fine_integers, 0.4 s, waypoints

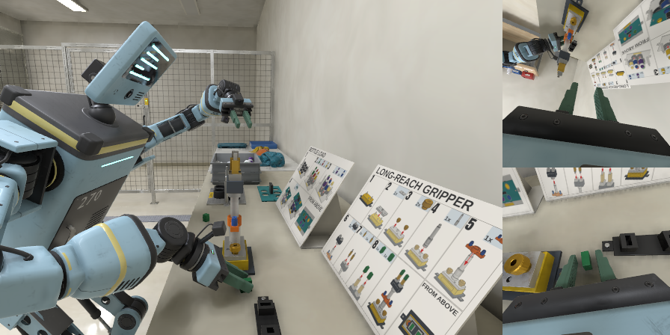R 573 -205 25, 76 28 -59, 35 -94 0, 34. L 532 165 367, 36 -74 -57, 90 44 0, 31. Base. Camera 632 -780 407, -8 98 -20, 100 8 1
57345,-20478,2538,-26276,-4690,-13327,3410,53202,16516,36741,11907,19148,-6243,3136,0,0,0

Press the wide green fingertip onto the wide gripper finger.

57550,-20371,1874,-26270,-4688,-13319,3111,53191,16501,36773,11908,19142,-6244,3136,-8,-6,0
